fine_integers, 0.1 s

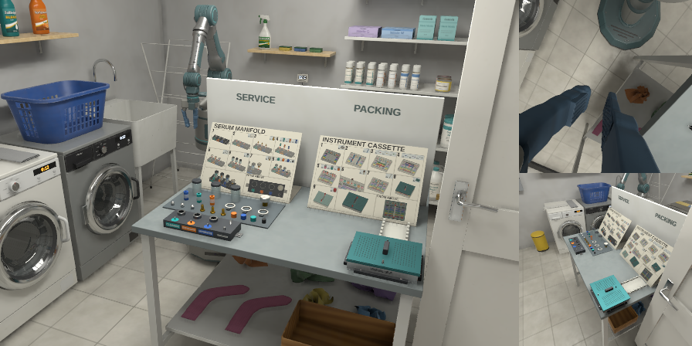R 428 -61 140, 0 0 -100, -5 100 0, 22. Base. Camera 2670 560 786, -92 -11 -37, -12 99 2
42816,-6122,14018,726,-31393,12,2240,0,0,0

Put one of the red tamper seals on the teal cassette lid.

42818,-6158,14016,724,-31385,12,2241,-2270,1650,-135
